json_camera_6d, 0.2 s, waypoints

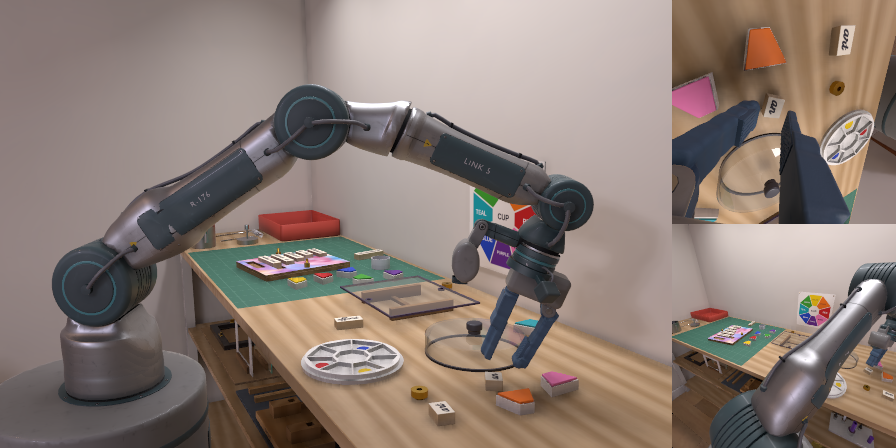R 242 195 957, -34 91 22, -92 -37 11, 32. Base. Camera 414, -3 -99 -16
{"arm": {"position": [0.242, 0.195, 0.957], "rotation": [-0.184, 0.167, -0.969, -0.922, -0.370, 0.111], "gripper": 0.032}, "base": [0.000, 0.000, 0.000]}

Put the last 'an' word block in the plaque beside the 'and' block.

{"arm": {"position": [0.234, 0.210, 0.962], "rotation": [-0.184, 0.167, -0.969, -0.922, -0.370, 0.111], "gripper": 0.032}, "base": [0.000, 0.000, 0.000]}
